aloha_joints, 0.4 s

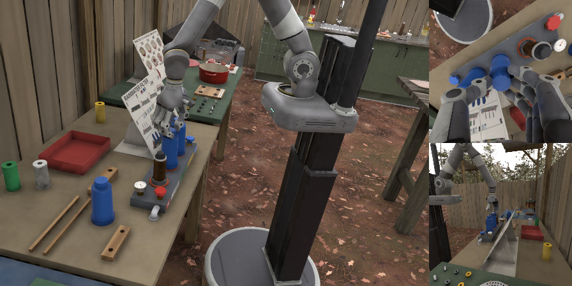R joints 14 31 15 121 -25 34 -34, 513 -11 210, 1 -1 -100, 79 61 0, 37, tips 0 -29 175, 30 23 177, 0 31 178, -30 22 177. Torso joints 933. Base. Camera 594 1159 813, -19 -86 -48, -98 15 12
[0.249, 0.541, 0.260, 2.117, -0.437, 0.592, -0.588, 0.24, 0.000, -0.029, 0.175, 0.030, 0.023, 0.177, 0.000, 0.031, 0.178, -0.030, 0.022, 0.177, 0.933, 0.000, 0.000, 0.000]

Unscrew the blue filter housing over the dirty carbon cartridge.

[0.419, 0.577, 0.454, 2.110, -0.645, 0.637, -1.292, 0.14, 0.000, -0.022, 0.173, 0.030, 0.023, 0.176, 0.000, 0.022, 0.176, -0.030, 0.023, 0.176, 0.933, 0.000, 0.000, 0.000]
